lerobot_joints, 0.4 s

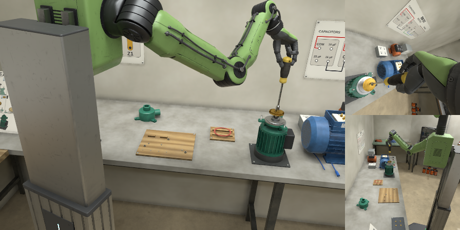R joints 44 34 83 -98 6, 587 -494 418, -17 -30 -94, 86 -51 0, 34, tips 14 22 124, 24 71 125, 6 71 125, -10 40 66. Torso joints 916. Base. Camera -617 -619 767, 79 40 -46, 46 -89 2
{"j1.pos": 44.4, "j2.pos": 34.0, "j3.pos": 83.2, "j4.pos": -97.8, "j5.pos": 5.8, "grip.pos": 35, "thumb_x.pos": 14.2, "thumb_y.pos": 22.4, "thumb_z.pos": 123.7, "index_x.pos": 23.8, "index_y.pos": 71.0, "index_z.pos": 125.0, "middle_x.pos": 6.4, "middle_y.pos": 71.2, "middle_z.pos": 125.0, "ring_x.pos": -10.3, "ring_y.pos": 40.0, "ring_z.pos": 65.7, "t1.pos": 916.0, "forward.pos": 0.0, "left.pos": 0.0, "turn_left.pos": 0.0}

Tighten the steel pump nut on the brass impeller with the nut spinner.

{"j1.pos": 44.4, "j2.pos": 34.0, "j3.pos": 83.3, "j4.pos": -98.0, "j5.pos": 5.9, "grip.pos": 26, "thumb_x.pos": 15.2, "thumb_y.pos": 26.4, "thumb_z.pos": 123.7, "index_x.pos": 23.8, "index_y.pos": 67.0, "index_z.pos": 125.0, "middle_x.pos": 6.4, "middle_y.pos": 67.2, "middle_z.pos": 125.0, "ring_x.pos": -10.3, "ring_y.pos": 40.0, "ring_z.pos": 65.8, "t1.pos": 916.0, "forward.pos": -0.1, "left.pos": 0.0, "turn_left.pos": 0.0}
